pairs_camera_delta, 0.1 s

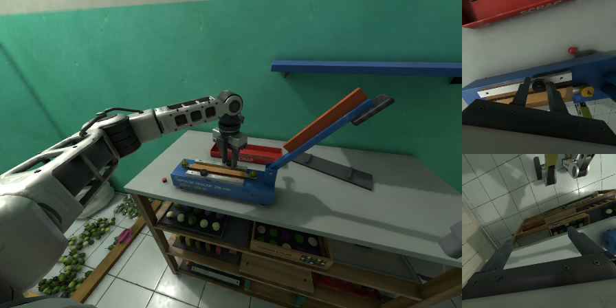R 338 129 176, 0 83 56, -93 -21 31, 110. L -6 29 554, -1 83 56, 76 37 -54, 34. Base. Camera 426, 0 -83 -56

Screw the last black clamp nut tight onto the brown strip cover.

L: rotation rx=+0.0 ry=-14.6 rz=-9.8 | base forward=+0 left=+0 turn_left=+0.0
